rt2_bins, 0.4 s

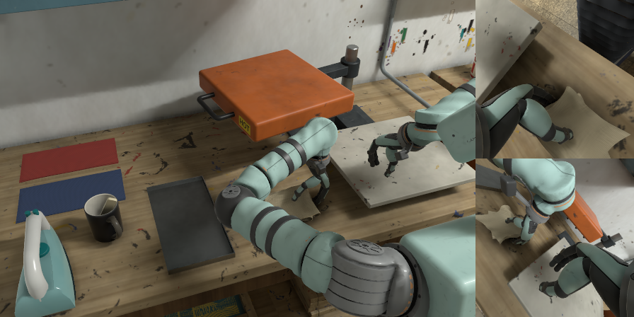R 417 -31 153, 0 -1 -100, 98 17 0, 32, tips 13 17 105, 18 61 105, 3 62 105. L 487 130 30, 0 61 -79, 0 79 61, 47, tips 13 -9 105, 18 -68 105, 3 -69 105. Camera -271 556 832, 75 -24 -61, -32 -95 -1

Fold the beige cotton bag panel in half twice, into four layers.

0 128 128 128 128 128 128 155 128 128 128 128 128 128 128 128 128 128 130 124 107 128 128 212 128 119 128 128 138 128 128 139 128
